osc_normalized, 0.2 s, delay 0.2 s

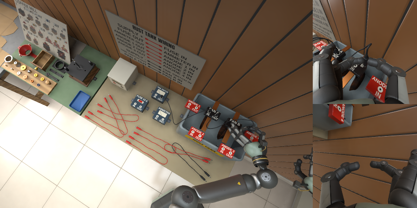R 673 -283 1120, 88 24 -40, 40 5 91, 22, tips 0 -21 129, 23 103 129, 0 19 131, -23 100 132. L 755 -55 1084, 90 30 -33, 31 -95 -2, 6, tips 0 15 129, 23 -77 145, 0 -9 131, -23 -77 146. Base. Camera 516 321 1969, 26 8 -96, 26 -96 -1

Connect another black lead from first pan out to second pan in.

[-0.002, -0.006, -0.002, 0.000, 0.000, 0.000, 0.65, 0.000, 0.000, 0.000, 0.000, 0.000, 0.000, 0.000, 0.000, 0.000, 0.000, 0.000, 0.000, 0.032, 0.087, 0.048, 0.002, -0.010, 0.015, 1.00, 0.000, 0.000, 0.000, 0.000, 0.000, 0.000, 0.000, 0.000, 0.000, 0.000, 0.000, 0.000, 0.000, 0.000, 0.000]
